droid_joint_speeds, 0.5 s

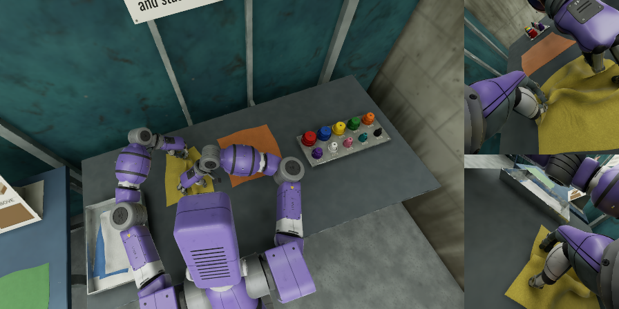R joints 130 30 -76 101 104 -69 -20, 503 35 15, 1 0 -100, 1 100 0, 68, tips 15 5 125, 23 89 126, 6 88 125, -10 40 66. L joints 134 18 -75 45 114 -86 -60, 665 54 33, 0 0 -100, 0 100 0, 0, tips 18 -45 121, 23 -59 124, 3 -46 123, -10 -43 56. Torso joints 189. Base. Camera 91 -78 989, 46 -8 -88, -30 -95 -8

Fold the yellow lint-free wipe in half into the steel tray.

[-0.01, 0.02, 0.01, 0.01, 0.01, -0.01, -0.01, 0.00, -0.001, -0.053, -0.010, 0.001, 0.035, -0.004, -0.001, 0.059, -0.005, 0.000, 0.000, 0.000, 0.00, 0.00, 0.00, 0.00, 0.00, 0.00, 0.00, 1.00, 0.000, 0.000, 0.000, 0.000, 0.000, 0.000, 0.000, 0.000, 0.000, 0.000, 0.000, 0.000, 0.000, 0.000, 0.000, 0.000]
